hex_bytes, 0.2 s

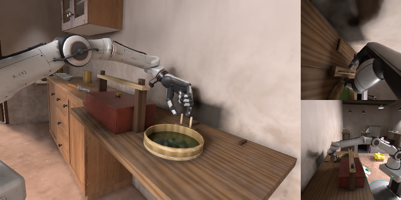R 165 227 781, 11 76 -64, 99 0 16, 18, tips 22 39 176, 22 93 178, 9 62 105, -14 57 94, -30 55 84. Base. Camera 307, 2 22 98, 100 -8 0

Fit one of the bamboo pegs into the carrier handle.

800800800800800800E4280D8177FD8017EE7FC800800800800800800800800800800800800
